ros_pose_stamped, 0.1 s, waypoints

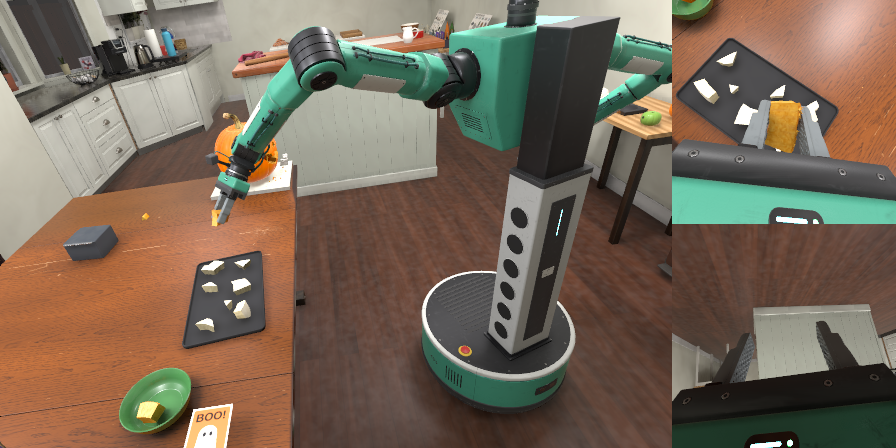R 370 -452 721, 71 0 -71, 0 100 0, 70. L 157 900 978, -25 63 -74, 96 29 -8, 30. Base. Camera -825 873 1489, 80 -25 -54, -37 -92 -12
right_pose: {position: {x: 0.3698, y: -0.4524, z: 0.7205}, orientation: {x: -0.001, y: 0.924, z: -0.001, w: 0.382}}
right_gripper: {position: 0.0700}
left_pose: {position: {x: 0.1571, y: 0.8997, z: 0.9778}, orientation: {x: -0.568, y: -0.738, z: -0.186, w: 0.313}}
left_gripper: {position: 0.0304}
base: {forward: 0.0000, left: 0.0000, turn_left: 0.000}

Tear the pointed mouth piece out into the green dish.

right_pose: {position: {x: 0.3691, y: -0.4543, z: 0.7205}, orientation: {x: -0.001, y: 0.924, z: 0.000, w: 0.382}}
left_pose: {position: {x: 0.1564, y: 0.8979, z: 0.9798}, orientation: {x: -0.568, y: -0.738, z: -0.186, w: 0.313}}
left_gripper: {position: 0.0266}
base: {forward: 0.0181, left: 0.0133, turn_left: 0.058}
